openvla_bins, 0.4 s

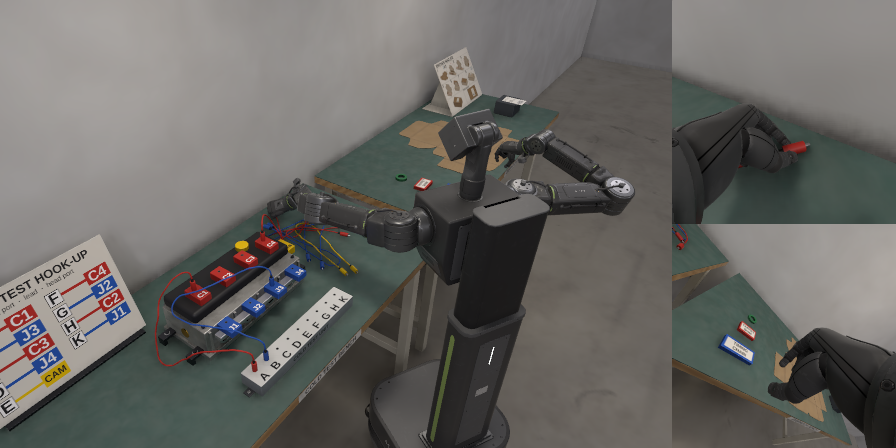R 624 -231 1893, -3 59 81, -65 -62 43, 15, tips 12 20 105, 13 59 105, 6 37 63, -8 34 55, -18 33 50. L -246 -54 2021, -16 29 94, 97 -13 20, 1, tips 13 -30 104, 13 -50 106, 5 -37 56, -8 -34 50, -17 -33 46. Base. Camera 1137, 1 -82 -58

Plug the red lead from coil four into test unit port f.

128 128 128 128 128 128 45 128 128 128 128 128 128 128 128 128 128 128 128 128 128 128 128 109 115 128 128 128 0 128 128 128 128 128 128 128 128 127 128 127 127 128 127 127 128 128 128
